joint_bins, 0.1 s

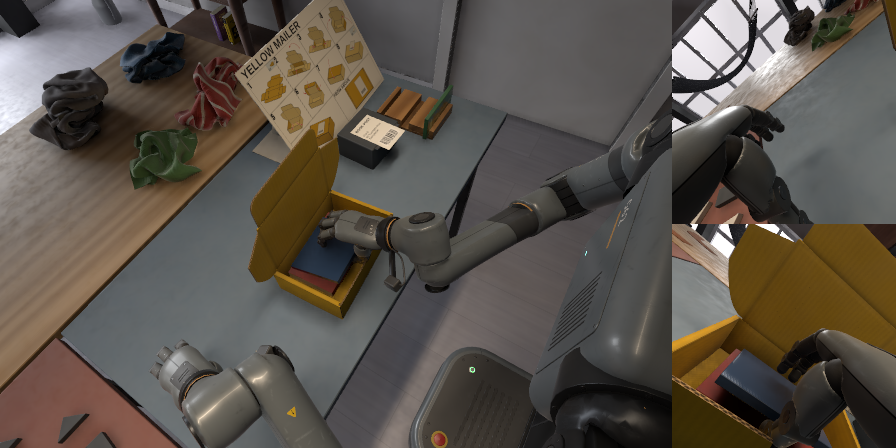R joints 14 24 -56 115 -27 -72 65, 512 -2 69, 38 4 -93, 92 8 38, 58, tips 17 5 122, 27 80 125, 6 80 125, -16 80 121. L joints 2 34 -1 121 24 -74 18, 557 340 113, 14 1 -99, -99 0 -14, 96, tips 17 17 120, 30 -110 121, 6 -111 123, -18 -111 119. Torso joints 662. Base. Camera 230 311 794, 37 -41 -83, -83 -55 -10

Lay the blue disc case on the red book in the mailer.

130 125 130 128 138 122 122 148 128 129 128 128 128 128 128 128 128 128 128 128 128 128 128 128 128 128 128 255 128 128 128 128 128 128 128 128 128 128 128 128 128 128 128 128
